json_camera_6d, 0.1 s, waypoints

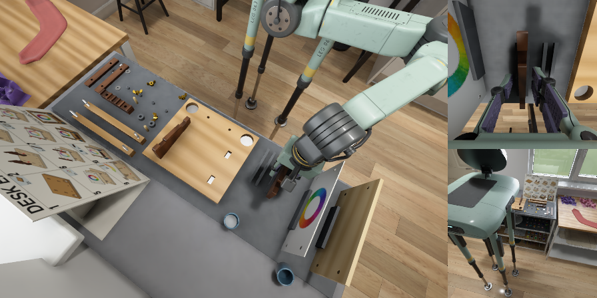R 164 64 556, -5 38 92, -84 -52 17, 34. Base. Camera 1375, 5 -38 -92
{"arm": {"position": [0.164, 0.064, 0.556], "rotation": [-0.541, 0.769, -0.341, -0.840, -0.516, 0.170], "gripper": 0.034}, "base": [0.000, 0.000, 0.000]}

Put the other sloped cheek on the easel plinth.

{"arm": {"position": [0.164, 0.065, 0.559], "rotation": [-0.544, 0.766, -0.344, -0.838, -0.518, 0.172], "gripper": 0.034}, "base": [0.001, 0.000, 0.000]}
